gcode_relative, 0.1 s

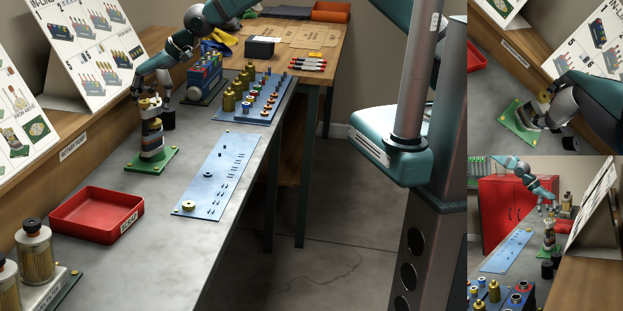R 366 610 978, 0 1 -100, 47 88 1, 32, tips 15 16 124, 15 83 125, 7 44 74. Base. Camera -978 822 1472, 86 -27 -42, -29 -96 3

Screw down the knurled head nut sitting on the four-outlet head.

G91 G1 X-2.0 Y-8.9 Z1.4 A0.1 B0.1 C-0.3 S29.3
